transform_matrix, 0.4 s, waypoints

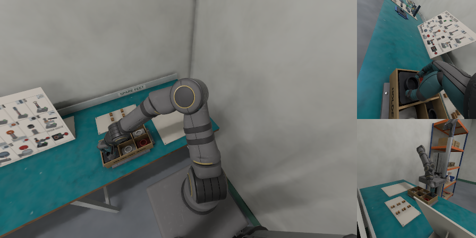R 403 291 862, -7 4 -100, 65 76 -1, 20, tips 12 16 105, 12 60 105, 6 37 54. Base. Camera 7 124 1484, 54 -28 -79, -46 -89 0
matrix: -0.761 0.646 -0.066 0.403 0.644 0.764 0.040 0.291 0.076 -0.012 -0.997 0.862; gripper: 0.020; thumb: 0.012 0.016 0.105; index: 0.012 0.060 0.105; middle: 0.006 0.037 0.054
base: 0.000 0.000 0.000

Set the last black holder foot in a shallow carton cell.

matrix: -0.768 0.637 -0.068 0.402 0.636 0.771 0.040 0.292 0.077 -0.013 -0.997 0.830; gripper: 0.006; thumb: 0.012 0.015 0.105; index: 0.012 0.061 0.105; middle: 0.006 0.037 0.053
